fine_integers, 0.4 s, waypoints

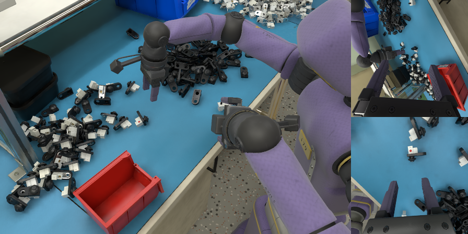R 455 -262 130, 15 6 -99, 35 -94 0, 40. L 313 -16 273, 5 -75 -66, 15 66 -74, 68. Camera 462 413 791, -7 -65 -75, -99 12 0
45465,-26159,12995,-30525,-5478,-2525,4000,31335,-1585,27271,1832,27577,-12467,6800

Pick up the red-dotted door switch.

48816,-25797,7322,-30854,-5554,-701,4000,33606,-1600,20913,2403,22217,-18798,6800
